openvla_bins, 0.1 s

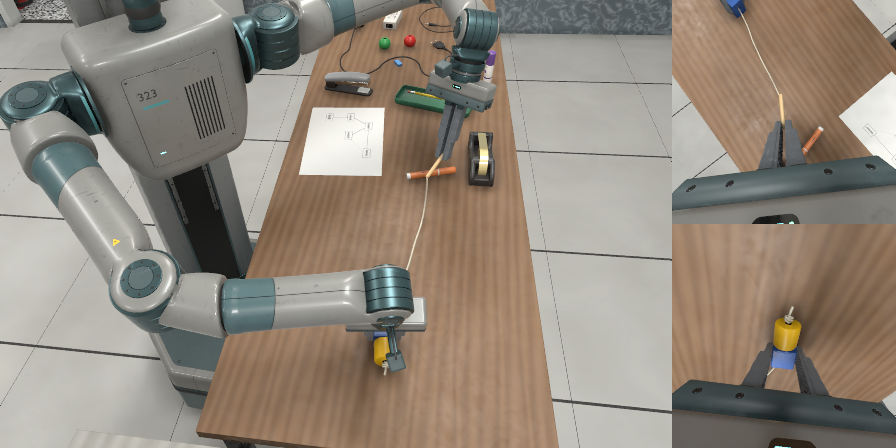R 89 203 978, 7 40 91, -100 1 7, 39. L 233 -155 1137, -13 83 54, -79 -41 44, 6. Base. Camera 878, -6 -69 -73

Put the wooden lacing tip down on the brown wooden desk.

128 128 128 128 128 128 1 134 137 142 125 131 134 0 128 128 128
